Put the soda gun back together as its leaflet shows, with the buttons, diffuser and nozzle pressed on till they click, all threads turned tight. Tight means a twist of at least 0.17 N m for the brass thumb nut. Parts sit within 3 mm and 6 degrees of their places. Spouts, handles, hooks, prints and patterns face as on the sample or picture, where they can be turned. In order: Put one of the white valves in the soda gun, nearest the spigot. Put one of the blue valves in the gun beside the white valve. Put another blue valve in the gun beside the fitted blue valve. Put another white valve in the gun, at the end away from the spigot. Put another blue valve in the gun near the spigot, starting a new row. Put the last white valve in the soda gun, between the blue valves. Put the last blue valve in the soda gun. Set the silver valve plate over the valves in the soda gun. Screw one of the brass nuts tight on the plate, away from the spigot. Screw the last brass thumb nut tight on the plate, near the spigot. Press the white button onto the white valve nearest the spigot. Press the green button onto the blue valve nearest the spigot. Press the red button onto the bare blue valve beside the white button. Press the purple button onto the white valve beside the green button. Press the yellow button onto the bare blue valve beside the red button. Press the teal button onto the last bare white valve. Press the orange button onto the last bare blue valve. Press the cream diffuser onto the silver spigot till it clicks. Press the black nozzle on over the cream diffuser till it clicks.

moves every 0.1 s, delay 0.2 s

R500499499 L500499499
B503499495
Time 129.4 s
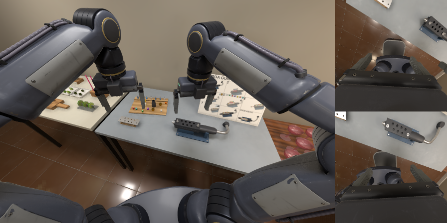C544 R523574328500600500599500515110e568535268 L463569325500600500599500514110e429534259 E491545

B510497484
B520494468
B529491453
B536488441
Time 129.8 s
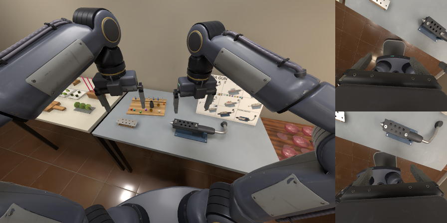C544 R523574329500600500599500515110e568535269 L463568325500600500599500514110e430534260 E491545

R501501501 B540487435
B542486431
B541486432
B538487437
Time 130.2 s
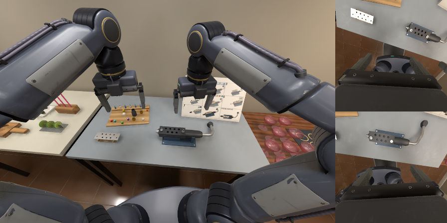C544 R523574328500600500599500515110e568535267 L463569325500600500599500514110e430534259 E491545

B533489446
B526491458
B517494472
B506498489
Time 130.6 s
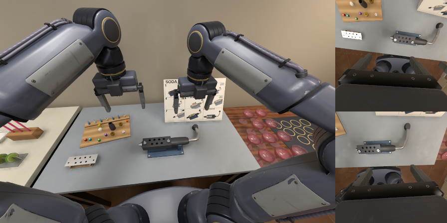C544 R523574328500600500599500515110e569535267 L463569325500600500599500514110e429534258 E491545

L499499496
hold
hold
hold
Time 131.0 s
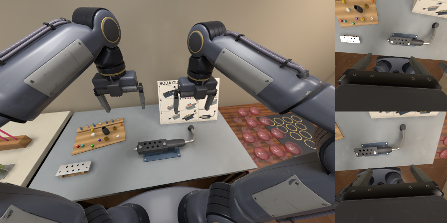C544 R523574328500600500599500515110e569535268 L463568325500600500599500514110e429534259 E491545

hold
hold
hold
E508502
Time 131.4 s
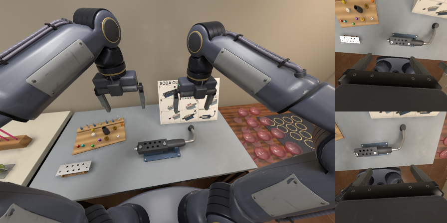C544 R523574328500600500599500515110e568535268 L463569325500600500599500514110e429534259 E491545

E532508
E565515
E596523
E615527
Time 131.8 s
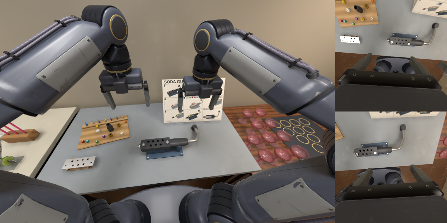C546 R534574325500600500600500503110e572534260 L474568329500600500600500503110e433534267 E498546

E618528
E601524
E567516
hold
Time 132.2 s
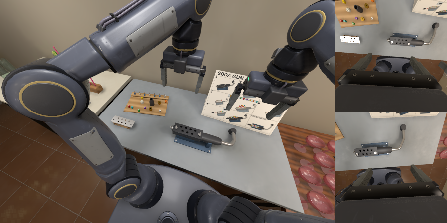C552 R574572300500600500590500456110e577532224 L523566331500600500590500456110e458531295 E526553

hold
hold
hold
hold
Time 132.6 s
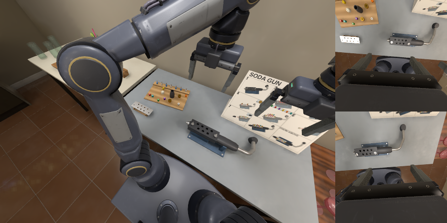C554 R582571291500600500584500446110e576531215 L535565328500600500584500446110e465531300 E532554

hold
R503504504500495500460 L497506507501500499460
R508510509500489500460 L494512516502500499460
R514517515500482500460 L491517523502500499460
R519523520500476500500 L489521527502500498500
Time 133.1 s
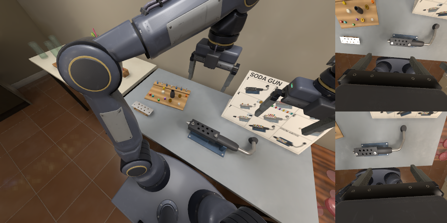C554 R583573293500600500588500453110e575531217 L534568331501600501584500446110e464531301 E533554

R521526523501473500500 L487526533503500498500
R522526523501472499460 L487528537504500498460
R523527523501471499460 L486529538504500497460
R522526524500471500460 L486529537504500497460
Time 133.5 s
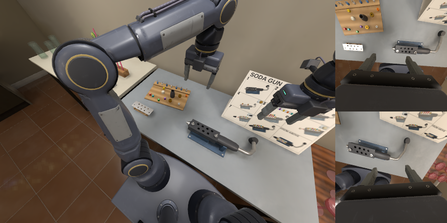C554 R593584303500600500599500490070e575531227 L529579346503600505584500446071e461532302 E533554

R522527524500471500460 L486530538505500498461
R523527524501471499470 L486530539505500498500
R523527524501471499500 L486529539504500497500
R522527524501471500500 L486529538504500497500
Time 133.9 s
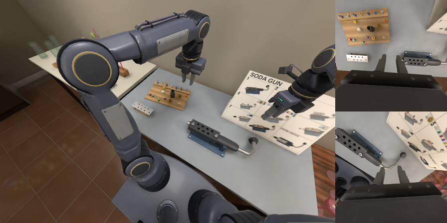C554 R603597313500600499594500533021e578533239 L523593363507599511584500445018e460532304 E533554

R522526524501472500500 L486529538504500498500
R522527523501473499500 L486529538504500498500
R520527522500479499500 L486529538504500497500
R518526521500484500500 L487529538505500497500
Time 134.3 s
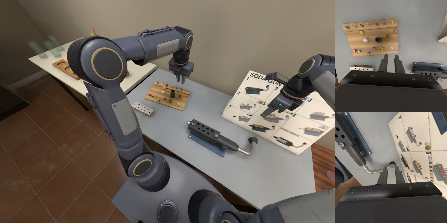C554 R613609324500600500573500569020e583539252 L517606380511598516584500445018e463534310 E533554

R514523518501490500500 L487528536504500498500
R511520514501494500500 L488525533504500498500
R507515510 L490519526
R505509506 L493514519503500498500
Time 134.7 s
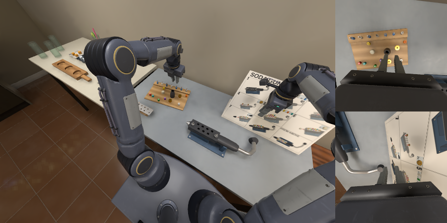C554 R620619332500600500560500580020e588545262 L512618396514597522584500445018e467538318 E533554

L494512515
R500500499 L495509512
L497505507501500500500
R500500499500499500500
